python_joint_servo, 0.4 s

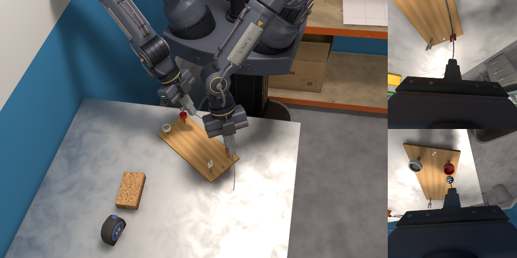R joints 11 45 33 116 -50 23 -19, 416 -3 882, 11 46 -88, -97 24 0, 0. L joints -14 42 0 100 -57 46 92, 529 165 902, 27 26 -93, -60 80 5, 0. Torso joints 520. Camera 1149 402 1879, -53 -30 -79, -37 92 -10
right.servo_j([0.188, 0.786, 0.583, 2.032, -0.869, 0.399, -0.328])
right.gripper.move(0.000)
left.servo_j([-0.245, 0.736, -0.001, 1.738, -1.001, 0.804, 1.607])
left.gripper.move(0.000)
torso.move(0.520)

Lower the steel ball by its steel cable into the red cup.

right.servo_j([0.175, 0.809, 0.548, 2.029, -0.893, 0.369, -0.319])
left.servo_j([-0.282, 0.754, -0.027, 1.746, -1.040, 0.807, 1.662])
